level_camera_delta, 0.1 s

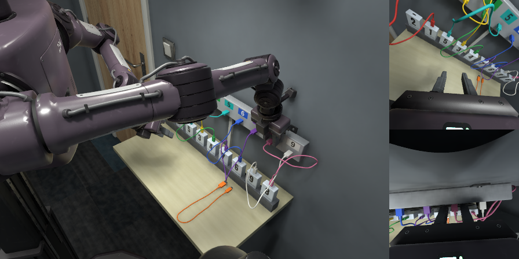R 244 580 656, 23 95 18, 63 0 -78, 28. L -104 630 741, 57 75 35, 78 -34 -52, 36. Base. Camera 796, 0 63 77, 100 0 0

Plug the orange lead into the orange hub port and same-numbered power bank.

R498491498 L502501494496496498487 B500500500
